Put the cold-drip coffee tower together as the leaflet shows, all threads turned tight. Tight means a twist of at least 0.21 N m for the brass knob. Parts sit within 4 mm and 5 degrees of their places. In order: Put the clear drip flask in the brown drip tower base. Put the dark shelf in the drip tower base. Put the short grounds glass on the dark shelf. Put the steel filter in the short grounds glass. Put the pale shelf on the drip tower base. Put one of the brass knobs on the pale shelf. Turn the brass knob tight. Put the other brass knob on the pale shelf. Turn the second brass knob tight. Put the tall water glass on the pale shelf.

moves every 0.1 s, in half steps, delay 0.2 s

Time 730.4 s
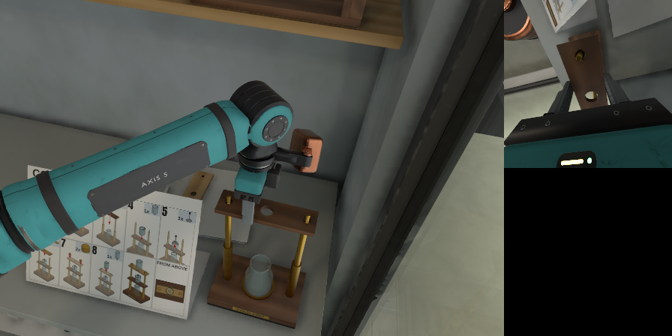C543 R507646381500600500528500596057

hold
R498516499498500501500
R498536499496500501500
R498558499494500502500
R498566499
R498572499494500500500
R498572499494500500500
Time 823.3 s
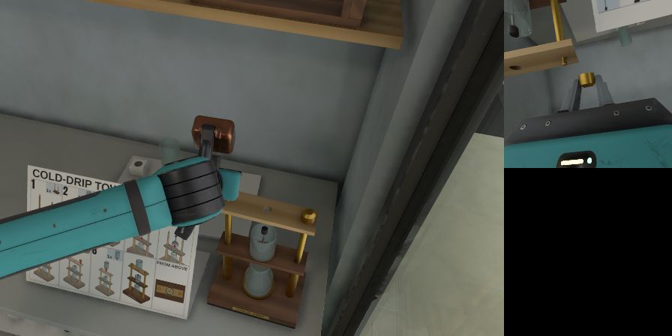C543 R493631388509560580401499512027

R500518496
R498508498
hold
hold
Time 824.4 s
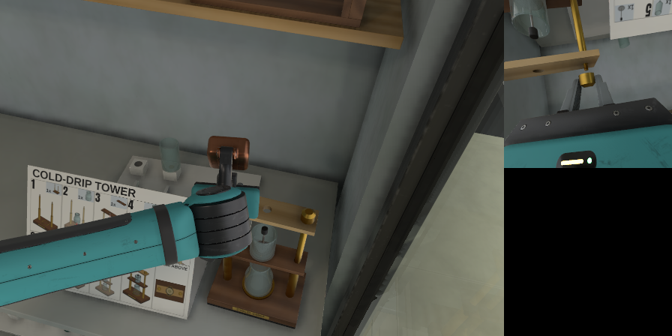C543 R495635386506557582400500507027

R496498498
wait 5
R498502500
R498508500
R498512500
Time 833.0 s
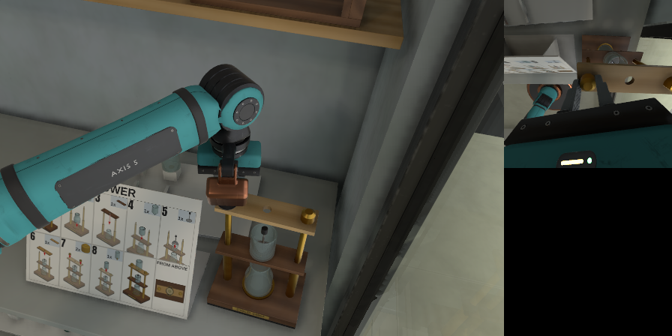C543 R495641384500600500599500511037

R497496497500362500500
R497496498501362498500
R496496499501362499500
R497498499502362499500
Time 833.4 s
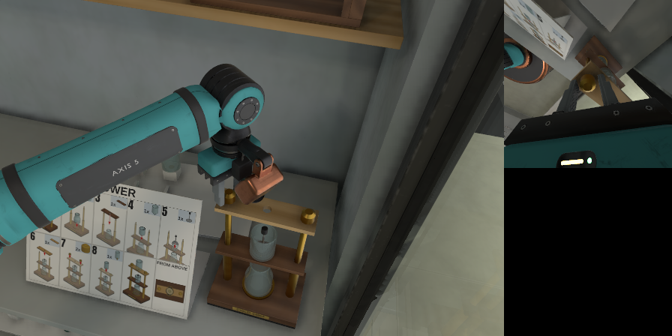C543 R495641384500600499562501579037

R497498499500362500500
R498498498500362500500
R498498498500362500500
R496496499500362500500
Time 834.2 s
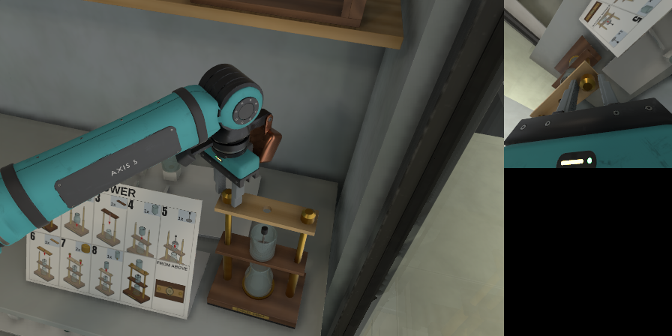C543 R495641384500600499419500559037

R497498499500362500500
R496496499500362500500
R496496500500362500500
R498498499500362500500
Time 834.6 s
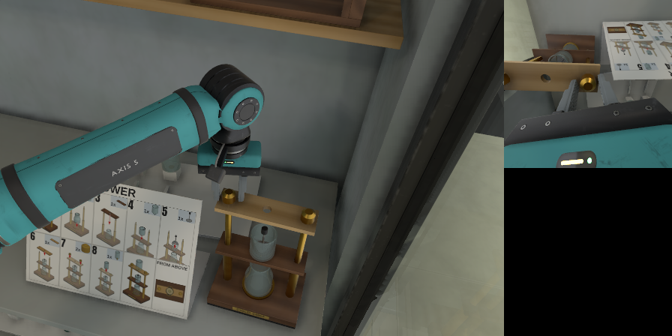C543 R495641384500600500402500483037

R498498499500362500500
R497498497500362500500
R496496498500362500500
R497496499500362500500
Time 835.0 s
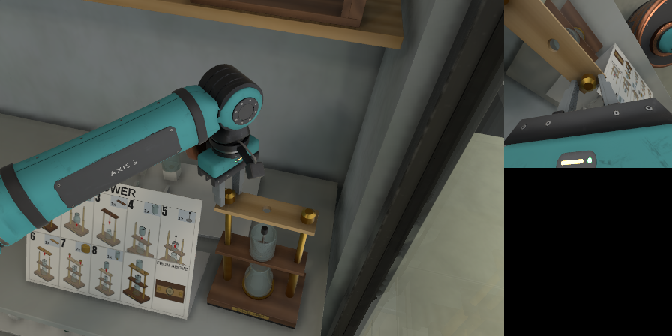C543 R495641384500600500444500417037

R498498499500370500500
R498498498500406500500
hold
hold
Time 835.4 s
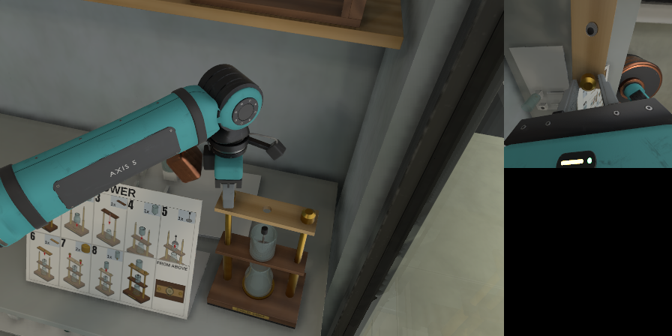C543 R495641384500600500518500402037

R498496499500496500481
hold
hold
hold
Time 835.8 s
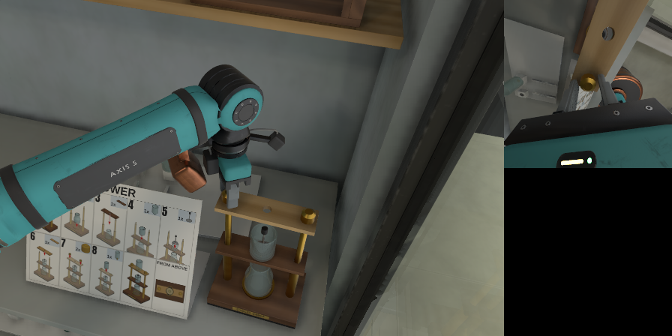C543 R495641384500600500532500405027

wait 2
R496498499500546500500
R496498499500590500500
R496498499500624500500
R496498500500634500500
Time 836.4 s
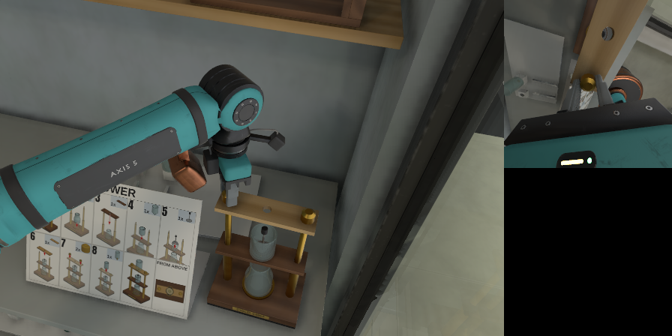C543 R495641384500600500520500402027

R498498498500636500500
R498498499500638500500
R497498499500638500500
R497498500500638500500
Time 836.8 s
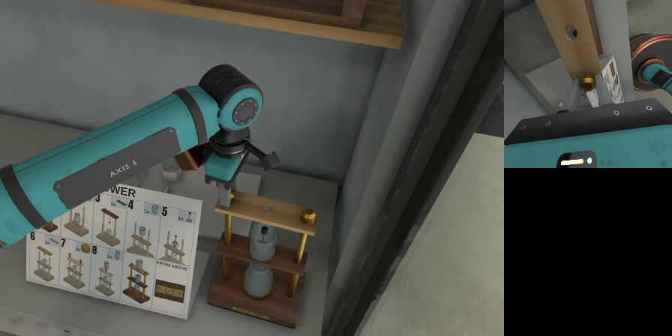C543 R495641384500600500446500416027

R496498499500638500500
R496498498500638500500
R496498499500638500500
R496498500500638500500
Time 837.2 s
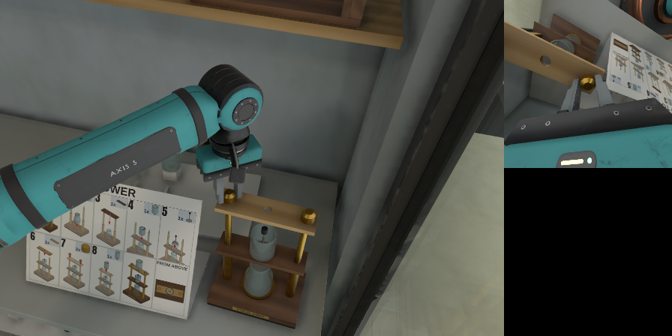C543 R495641384500600500402500480027

R496498498500638500500
R496498499500638500500
R497498499500638500500
R496498498500638500500
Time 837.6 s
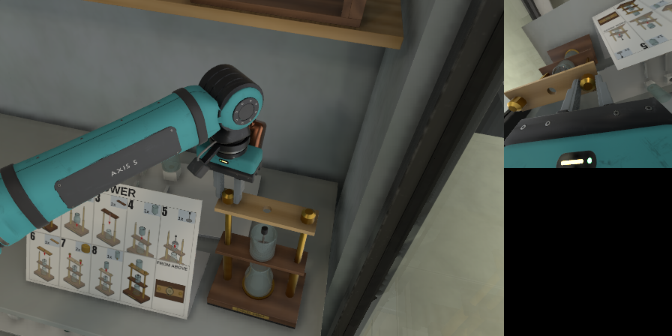C543 R495641384500600500418500557027

R496498499500638500500
R496498498500638500500
R496498499500638500500
R496498500500638500500
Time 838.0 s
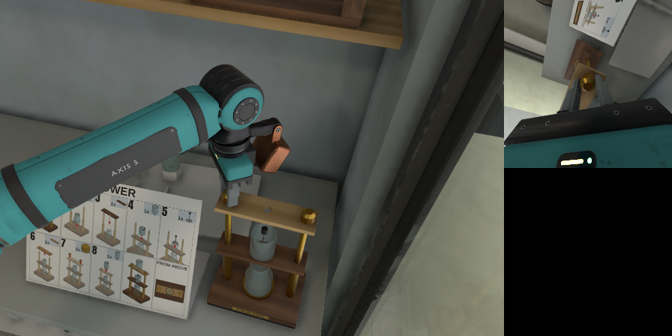C543 R495641384500600500484500599027

R496498499500638500500
R496498499500638500500
R496498500500638500500
R497498500500638500500
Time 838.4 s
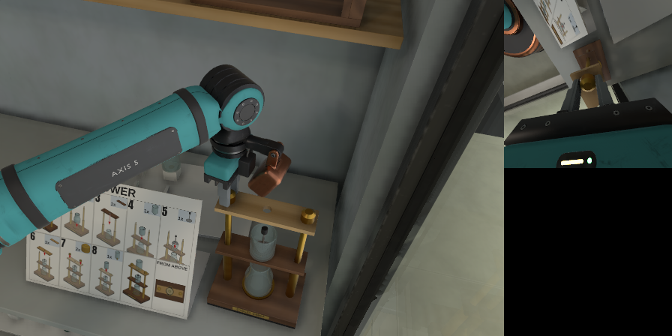C543 R495641384500600500560500580027

R496498499500638500500
R496498500500624500500
R496498499500550500500
R496498500500464500510
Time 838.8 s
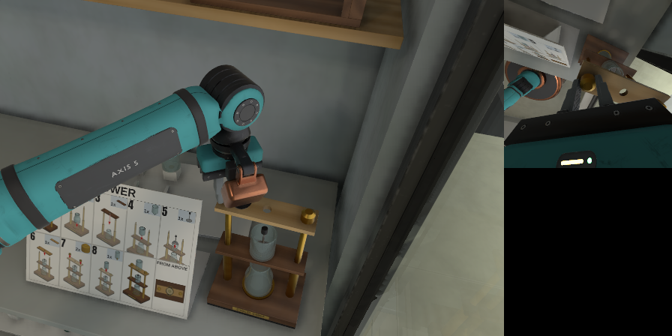C543 R495641384500600500599500513027

R496498500500398500500
R496498500500370498500
R498496498500362498500
R497496497501362498500
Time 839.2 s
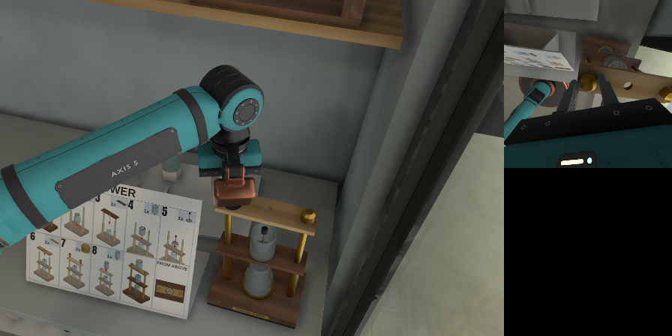C543 R495642384499600500596501530037

R497496498500362500500
R499498499500362500500
R497498499500362500500
R497498499500362500500
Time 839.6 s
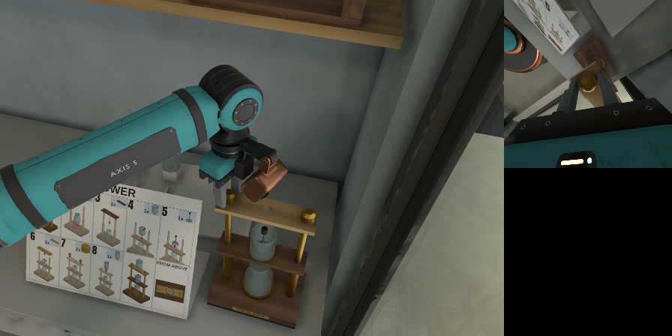C543 R495641384500600500545500589037

R496496499500362500500
R496496498502362500500
R498496500502362500500
R498496499500362500500
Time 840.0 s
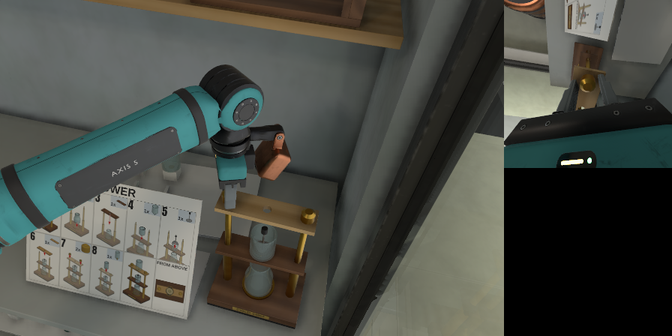C543 R495642384500600499467500594037

R498498499500362500500
R497498497500362500500
R496498498500362500500
R497496499502362499500
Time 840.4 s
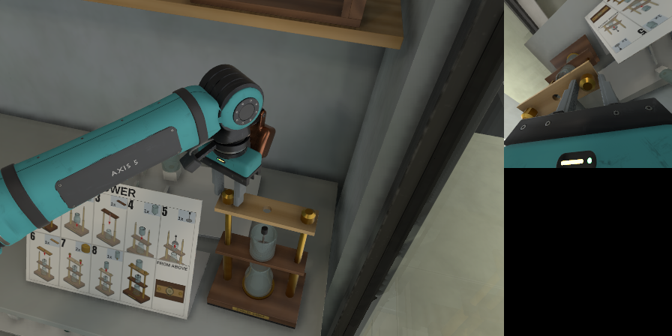C543 R495642384500600499409500542037

R498496498500362500500
R498498498500362500500
R496498499500362500500
R496498498500362500500
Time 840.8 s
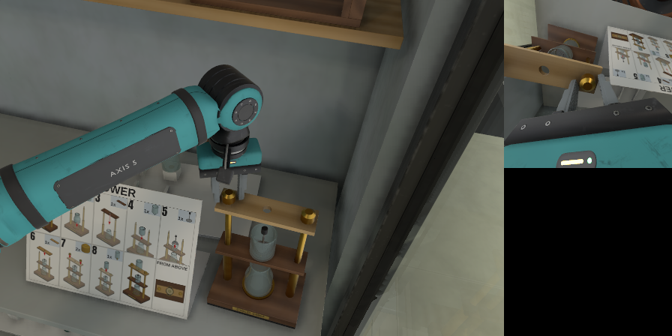C543 R495641384500600500407500463037

R497496500500362500500
R499496498498362501500
R497498499498362501500
R498498499500370500500
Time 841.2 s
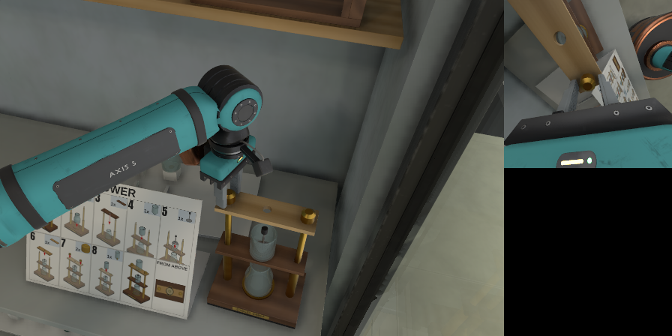C543 R495641384500600500462500408037

R496498498500406500500
hold
hold
R498496499500496500481
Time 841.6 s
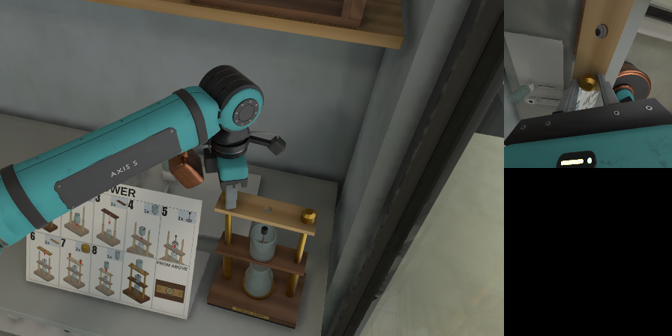C543 R495642384500600500528500404037

hold
hold
hold
hold
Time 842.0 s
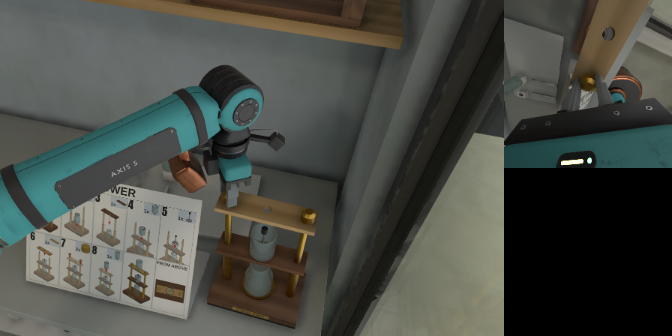C543 R495642384500600500532500405027

hold
R498496499500546500500
R498496499500590500500
R498496499500624500500
R498496500500634500500
R498496498500638500500
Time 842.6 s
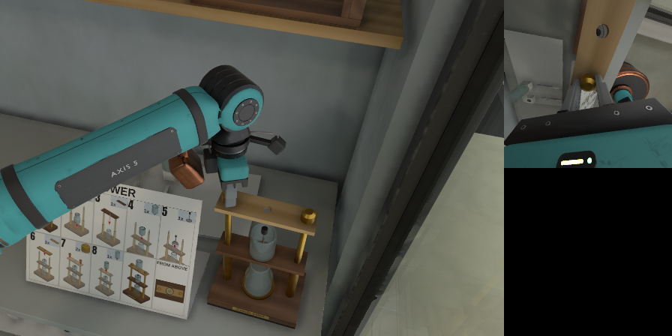C543 R495642384500600500503500400027

R498496499500640500500
R497496499499640498500
R497496500499640498500
R497496497500638500500
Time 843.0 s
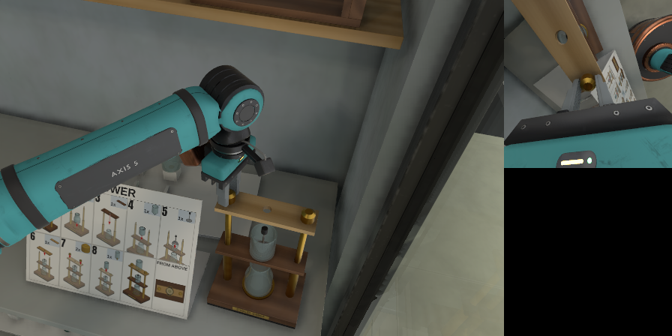C543 R495642384500600500431500428027

R496496498500638500500
R496496499500638500500
R496496498500638500500
R496496498500638500500
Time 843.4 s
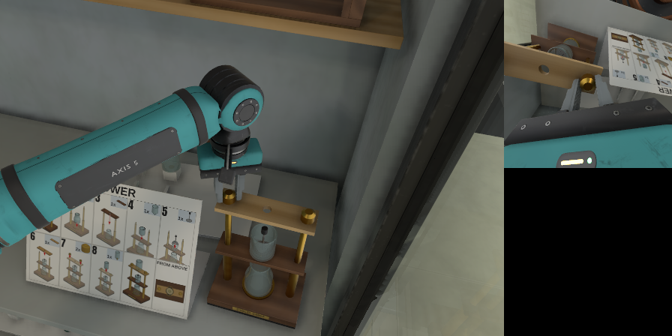C543 R495642384500600500400500500027

R497498499500638500500
R496498497500638500500
R496498498500638500500
R496498499500638500500
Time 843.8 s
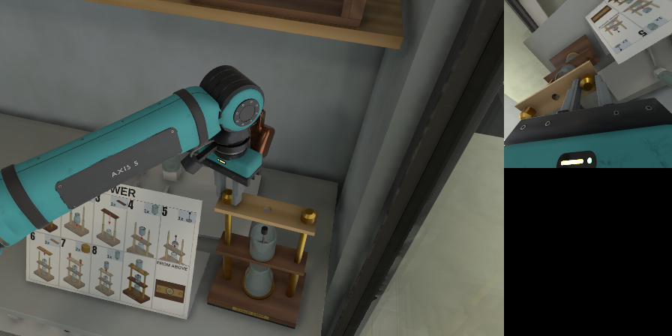C543 R495642384500600500431500572027

R496498498500638500500
R496498499500638500500
R496498500500638500500
R496498499500638500500
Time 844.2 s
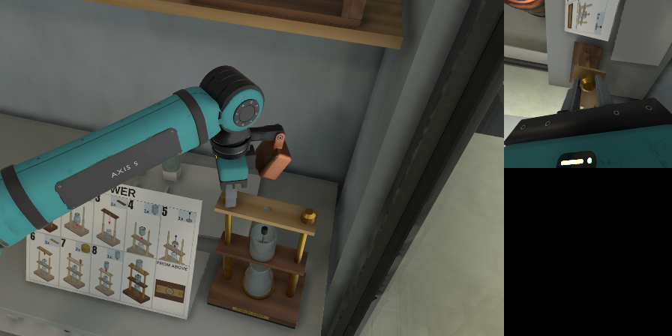C543 R495642384500600500504500600027

R496498499500638500500
R496498500500638500500
R496498498500638500500
R496498499500638500500
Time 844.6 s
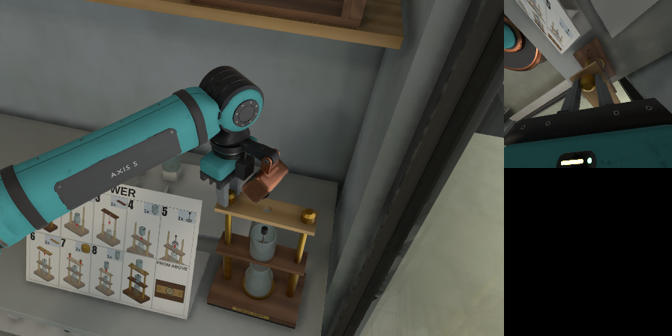C543 R495642384500600500575500567027

R496498500500624500500
R496498499500548500500
R496496500500462500510
R496496500500398500500
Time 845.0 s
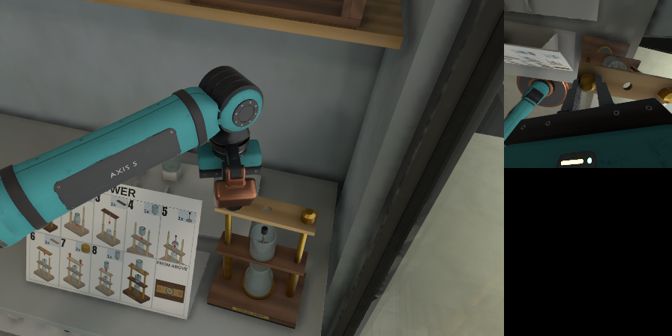C543 R495642384500600500600500497027

R496496500500370500500
R498498500500364500500
R498498499500362500500
R498498499500362500500
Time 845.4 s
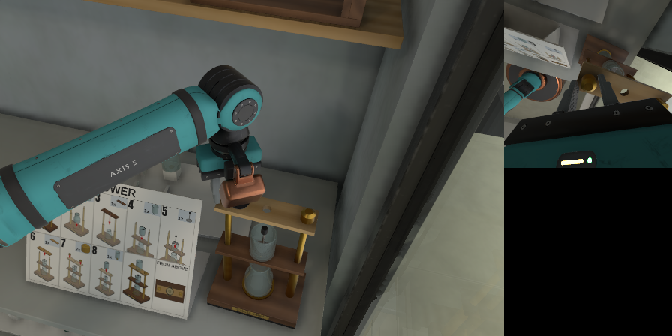C543 R495642384500600500588500548037

R497496497500362500500
R496496498500362500500
R497496497502362499500
R498496498502362500500
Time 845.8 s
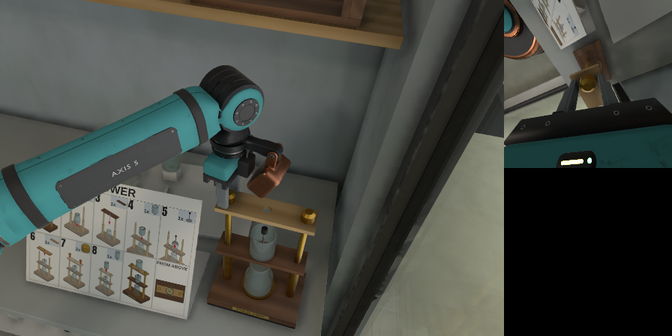C543 R495642384500600500526500597037

R498496498502362500500
R498498500500362500500
R496498498500362500500
R496498499500362500500
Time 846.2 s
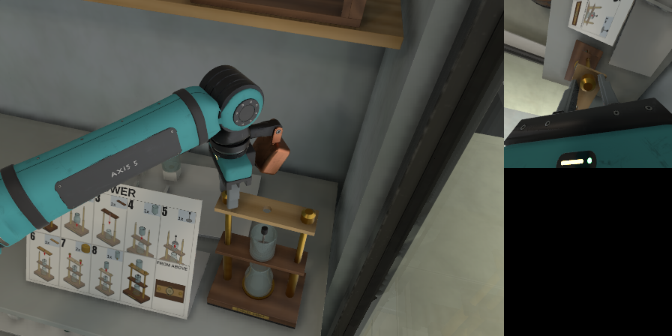C543 R495642384500600500449500586037

R496496498501362499500
R497496499502362499500
R497496499500362500500
R498498498500362500500
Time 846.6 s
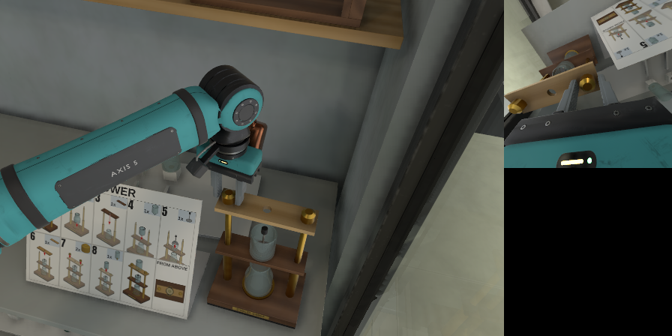C543 R495642384500600500403500523037

R498498498500362500500
R499496498500362500500
R498496499500362500500
R497496500500362500500
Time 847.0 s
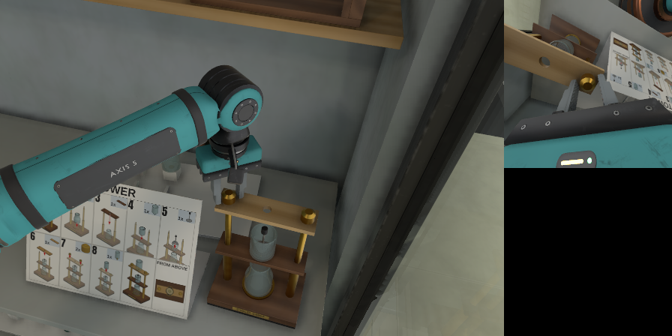C543 R495642384500600500416500445037

R497498500500362500500
R496496497500362500500
R498496499500370500500
R498496498498406500500
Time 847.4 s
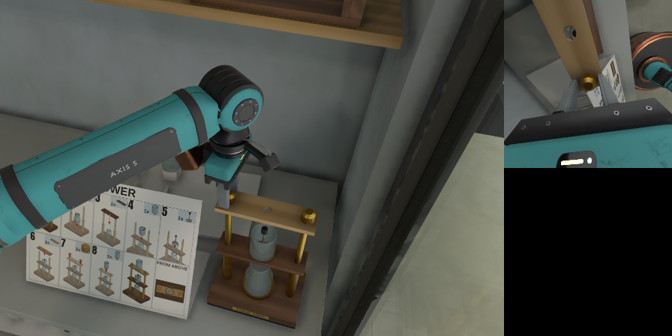C543 R495642384500600500481500402037

hold
hold
R496498499500496500481
hold
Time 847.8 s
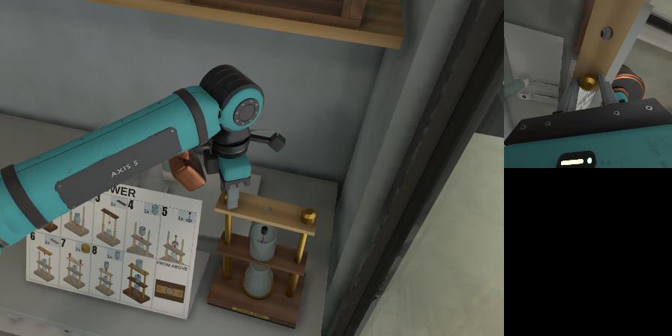C543 R495641384500600500531500405037

hold
hold
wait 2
R496498499500544500500
R496498499500586500500
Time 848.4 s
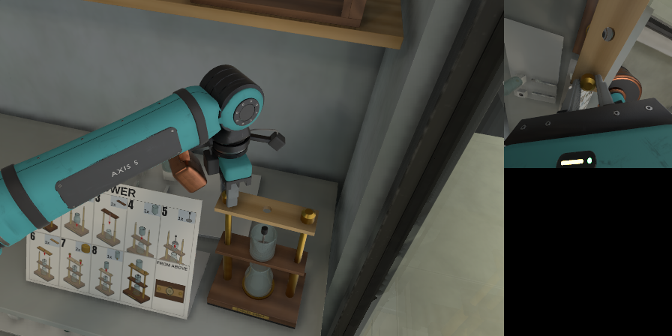C543 R495641384500600500532500405027

R496498499500620500500
R496498499500630500500
R496498498500632500500
R498498499500632500500
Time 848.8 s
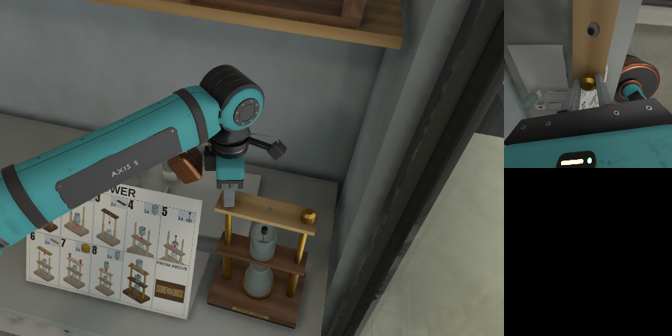C543 R495642384500600500485500401027

R497498499500632500500
R497500500500632500500
R496500499500634500500
R496500500500634500500
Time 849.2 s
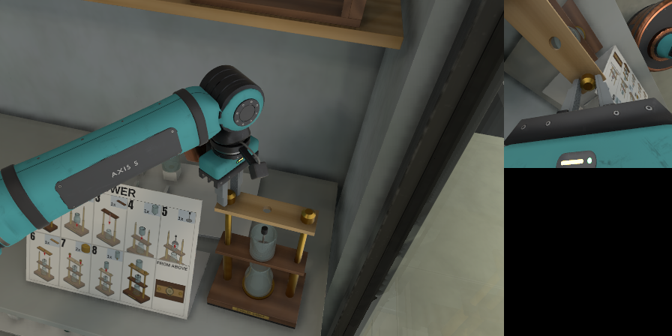C543 R495642384500600500420500439027

R496500499500634500500
R496500499500632500500
R496500498500632500500
R496500499500632500500
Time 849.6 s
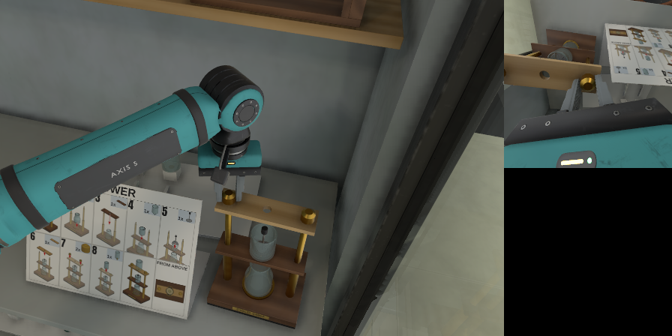C543 R495642384500600500401500513027

R497500499500634500500
R497500499500634500500
R496502499500632500500
R496502500500632500500
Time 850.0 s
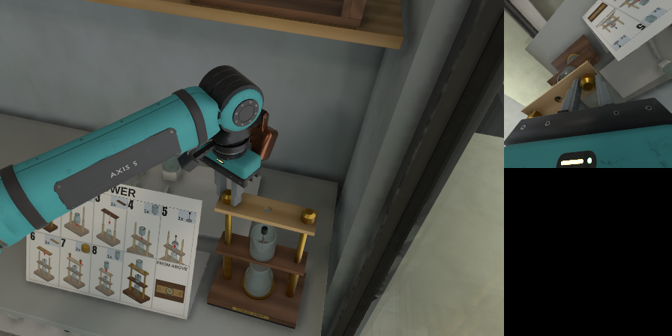C543 R495642384500600500438500578027

R496502499500632500500
R496502499500634502500
R496502500500634502500
R496502499500634500500
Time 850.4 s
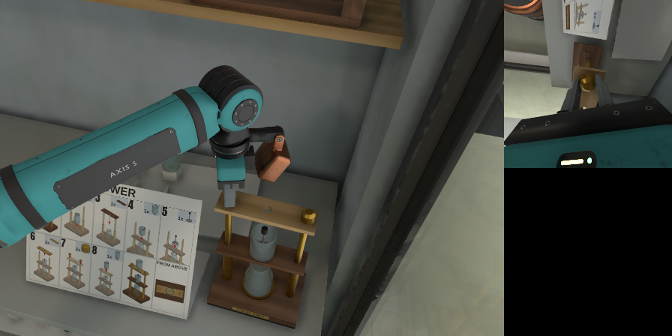C543 R495642384500600500510500600027

R497502499500632500500
R497502499500632500500
R497502497499634501500
R497502498500628500500
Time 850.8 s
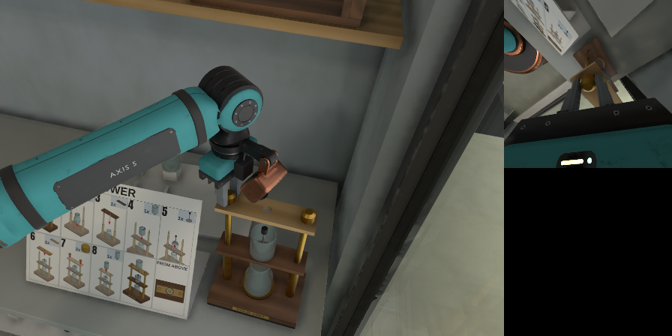C543 R495642384500600500576499565028

R496502498500592500500
R497500497500550500500
R496500498
hold
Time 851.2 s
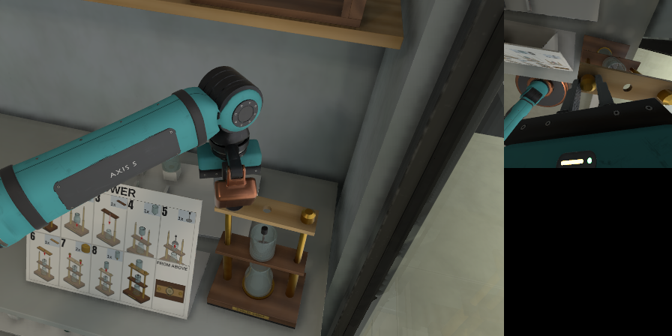C543 R495642384500600500600500505028

hold
hold
R496500498500500500519
hold
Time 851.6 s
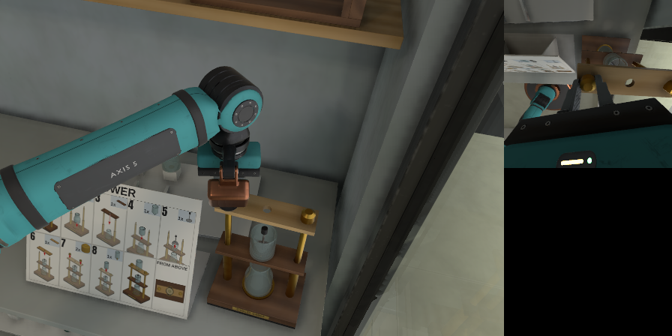C543 R495642384500600500600500501027

hold
hold
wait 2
R496472500
R494452506502494500500
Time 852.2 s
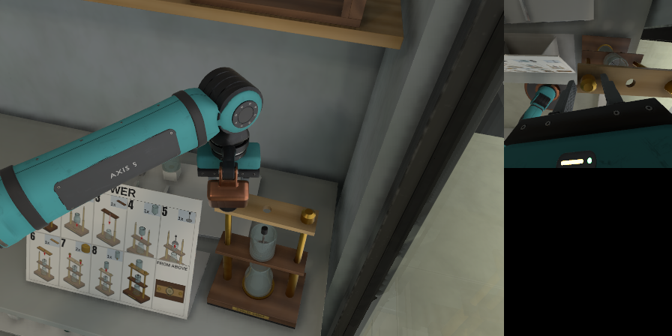C543 R495643384500600500600500501046

R482452528506472496500
R467472554510448492540
R454500574513430489540
R448522584512422486540
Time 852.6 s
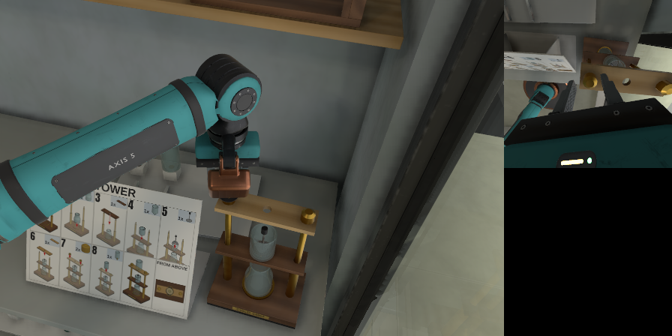C543 R493636388502600503599498514047

R447536588513420483525
R444542592513420481500
R442542594513420480500
R441544595511420476500
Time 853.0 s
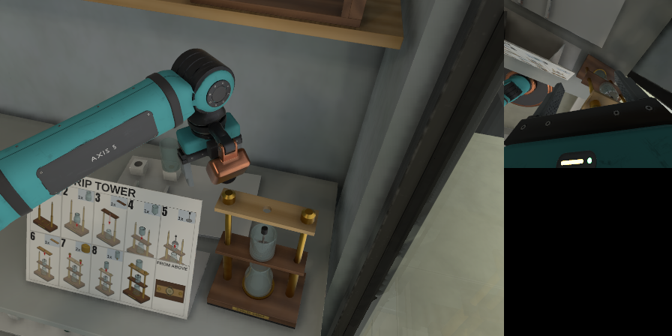C543 R485641403507599511582488555094

R440546601509420474500
R438548603508420473500
R435550608506422471500
R434552609506422469500
